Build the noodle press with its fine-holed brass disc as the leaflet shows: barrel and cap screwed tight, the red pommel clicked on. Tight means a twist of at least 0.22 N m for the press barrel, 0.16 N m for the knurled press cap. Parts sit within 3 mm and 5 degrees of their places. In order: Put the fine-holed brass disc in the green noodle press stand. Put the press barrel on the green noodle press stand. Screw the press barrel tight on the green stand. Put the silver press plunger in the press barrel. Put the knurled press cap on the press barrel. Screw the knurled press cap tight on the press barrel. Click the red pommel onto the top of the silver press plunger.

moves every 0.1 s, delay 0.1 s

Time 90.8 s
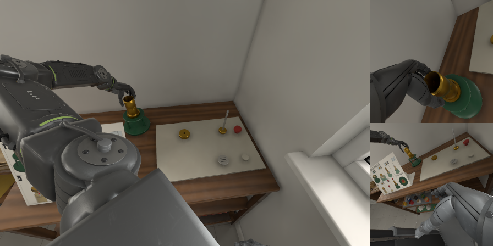C547 R533621249411542484502539592080t513490603i518589604m503589605r489590602l476588586e579607160 L428623403498600499454498411060t512497605i518424605m504424606r489424602l477424591e407544319 E550547

L502498499501473499500e516470511
L501498499501475499500
L502499498500474499500e525471517
L503500497500468499500
L503500498500460500500
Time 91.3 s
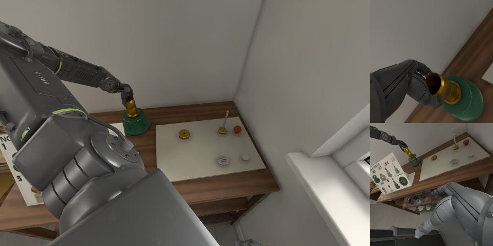C547 R532622249411542484502539592080t513490603i518589604m503589605r489590602l476588586e579607160 L429623402499600499491499400060t512497605i518424605m504424606r489424602l477422591e414531323 E550547

L501499501502450500500
L499497502503442501500
L499497501502436501500
L500497500501433501500
L501498498500436501500
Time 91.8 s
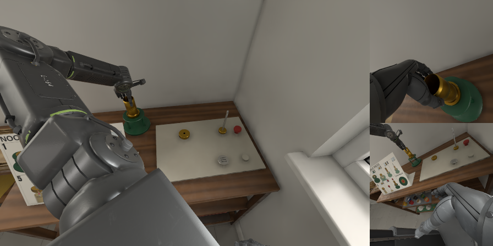C547 R532622249411543484502539592080t513490603i518589604m503589605r489590602l476588586e579607160 L429623403500600500561500421060t512497605i518424605m504424606r489424602l477422591e415536326 E550547

L500499497500445501500
L500500496499459501500
L500500496499475500500
hold
L500499498500495500500
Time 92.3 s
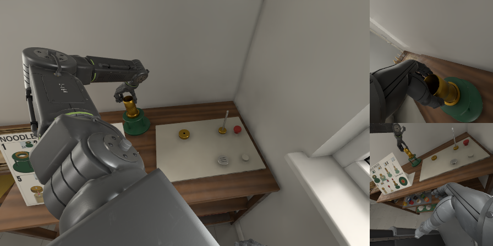C547 R532622249411542484502539592080t513490603i518589604m503589605r489590602l476588586e579607160 L429623402500600500596500472060t512497605i518424605m504424606r489424602l477422591e420547333 E550547

hold
hold
Lt500498500i500502500m500502500r500503500l500502501
L500500498500501500500t500495500i500505500m500505500r500506500l500505501
L500499498500502500500
L500499498t500495500i500505500m500505500r500505500l500505500
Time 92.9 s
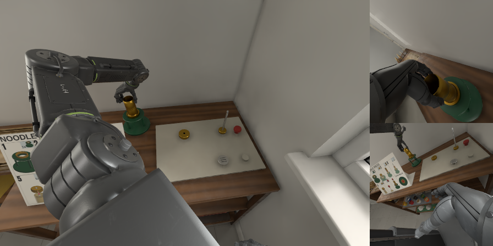C547 R532622249411542484502539592080t513490603i518589604m503589605r489590602l476588586e579607160 L429623402500600500597500474058t512496605i518425605m504425606r489426602l477424591e421548334 E550547

L500499499500503500500t500496500i500505500m500505500r500505500l500504500
L500499499500505500500t500496500i500505500m500505500r500505500l500504500
L500499499500509500500t500499500i499500500m500501499r500505500l500505500
L501499498500515500500t500491500i500504500m500502499r500503500
L501499498500525500500t501482498i500508499m500504499l500502500
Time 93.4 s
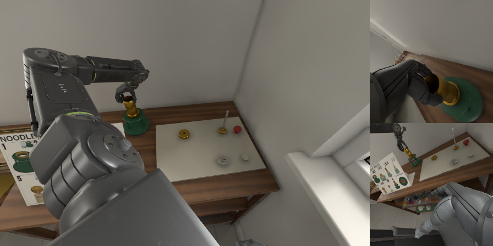C547 R532622249411542484502539592080t513490603i518589604m503589605r489590602l476588586e579607160 L429623403500600499595500468048t513492605i517431605m504432606r489435602l477433592e420547333 E550547

L500499498500536500500t501476496i500512499m500507499
L499499499501548500500t501478496
L499499498500557500500t501477495i500513498m500509498r500502500l500502500
L499499498500562499500
L499499498500561499500
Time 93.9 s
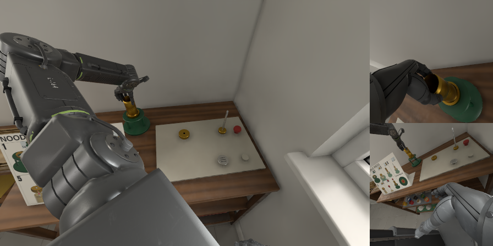C547 R532622249411542484502539592080t513490603i518589604m503589605r489590602l476588586e579607160 L429623403499600500572501431045t513490605i517432606m503432605r489436602l477435592e416538328 E550547

L499499498500553499500m501508499
L499498499501541500500
L499498499501526500500
hold
hold
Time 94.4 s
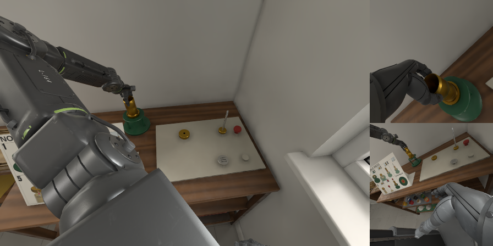C547 R532622249411542484502539592080t513490603i518589604m503589605r489590602l476588586e579607160 L429623402499600500504500400045t513490604i518432605m504432605r489438602l477437592e415530325 E550547

hold
Lt499477495
hold
Lt499488499i500506500m500504500
L499499499500499500500t501500500i500499500m500500501
L499499499500497500500t500501500m500499500r500499500l500499500
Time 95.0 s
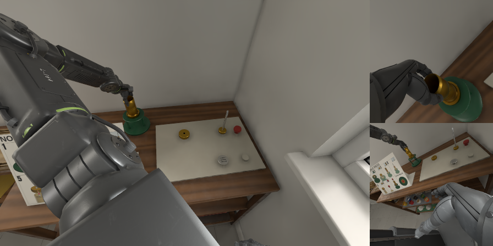C547 R532622249411542484502539592080t513490603i518589604m503589605r489590602l476588586e579607160 L429623402500600500499500400046t514490604i518432605m504432606r489438602l477437592e416530325 E550547

L500499499500495500500t500501500i500498500m500498500r500498500l500498500
L500499499500488500500t500501500i500498500m500498499r500497500l500497500
L500499499500479500500t500502500i500497500m500497500r500496500l500496500
L500499499500465500500t499507500i500494500m500494500r500488500l500491500
L500499499501449500500t499505500m500495500l501491500
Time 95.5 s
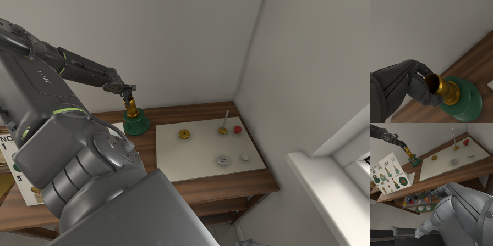C547 R532622249411542484502539592080t513490603i518589604m503589605r489590602l476588586e579607160 L429623402500600500516500401052t514494604i518428605m504428606r489434602l477432592e415531324 E550547

L500498499501437501500t499502500i499497500
L501498500501431501500l500497499
L501498499500434501500
L501499498500443501500
L501499496499458501500
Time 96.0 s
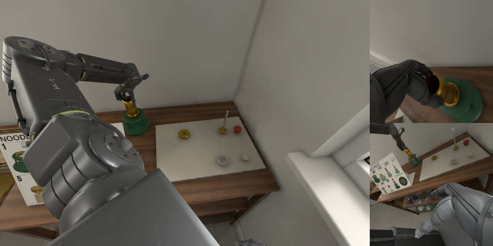C547 R532622249411543484502539592080t513490603i518589604m503589605r489590602l476588586e579607160 L429623403500600500580500440060t513497605i517424605m504424606r489424602l477424591e417541330 E550547

L501500496499475501500
hold
L500499498500496500500
L500499498
hold
